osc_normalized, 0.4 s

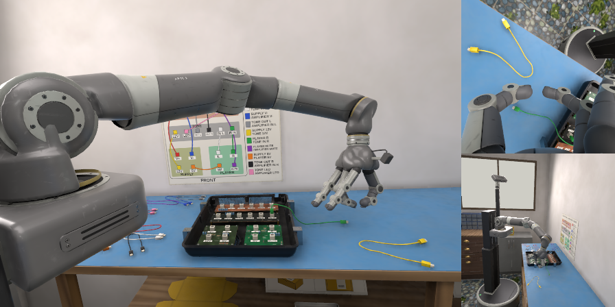R 637 -383 119, -25 -3 -97, -72 68 17, 17, tips 0 -22 158, 30 122 160, 0 18 160, -30 121 161. Base. Camera -128 -424 437, 85 50 -19, 49 -87 -8

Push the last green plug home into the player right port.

[0.221, 0.160, 0.035, -0.295, 0.134, 0.760, 0.85, 0.000, 0.035, -0.002, 0.000, -0.002, 0.006, 0.000, -0.018, -0.003, 0.000, -0.008, 0.009, 0.000, 0.000, 0.000]
